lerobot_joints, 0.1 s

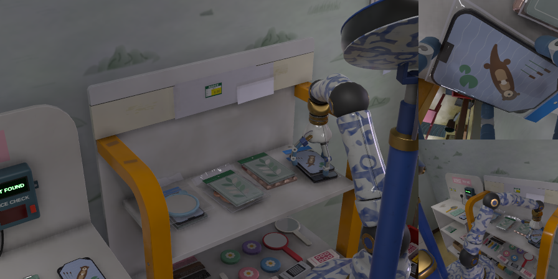R joints 5 30 -25 88 13 65 -23, 519 -194 48, 0 0 -100, 99 -16 0, 109, tips 0 -63 147, 55 30 147, -54 30 147. Torso joints 537. Base. Camera -607 900 950, 75 -46 -47, -53 -85 -2
{"j1.pos": 5.4, "j2.pos": 30.0, "j3.pos": -24.7, "j4.pos": 87.7, "j5.pos": 13.4, "j6.pos": 65.1, "j7.pos": -23.5, "grip.pos": 76, "thumb_x.pos": 0.0, "thumb_y.pos": -63.0, "thumb_z.pos": 147.4, "index_x.pos": 55.1, "index_y.pos": 29.8, "index_z.pos": 146.9, "middle_x.pos": -53.6, "middle_y.pos": 29.6, "middle_z.pos": 146.8, "t1.pos": 537.1, "forward.pos": 0.0, "left.pos": 0.0, "turn_left.pos": 0.0}

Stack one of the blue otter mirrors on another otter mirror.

{"j1.pos": 7.4, "j2.pos": 31.8, "j3.pos": -24.5, "j4.pos": 87.3, "j5.pos": 14.0, "j6.pos": 63.5, "j7.pos": -25.4, "grip.pos": 66, "thumb_x.pos": 0.0, "thumb_y.pos": -56.6, "thumb_z.pos": 147.9, "index_x.pos": 38.8, "index_y.pos": 24.2, "index_z.pos": 147.0, "middle_x.pos": -37.0, "middle_y.pos": 23.8, "middle_z.pos": 146.8, "t1.pos": 537.2, "forward.pos": -0.1, "left.pos": -0.1, "turn_left.pos": 0.0}
